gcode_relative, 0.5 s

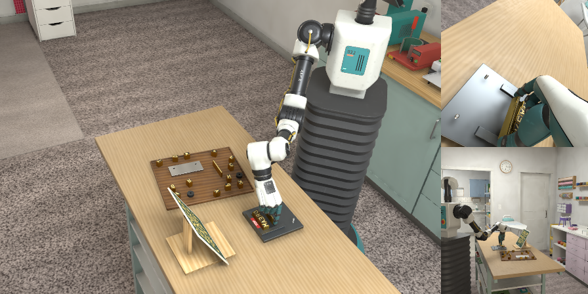R 582 -181 57, -9 -9 -99, 71 69 -13, 52, tips 14 1 125, 16 92 127, 6 45 63, -10 43 56, -22 41 51. Base. Camera 1725 -57 1204, -76 -21 -61, -29 96 4

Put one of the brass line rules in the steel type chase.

G91 G1 X3.4 Y3.2 Z-7.6 A0.0 B0.0 C0.0 S37.2
M100 (thumb) 1.5 -0.4 0.8
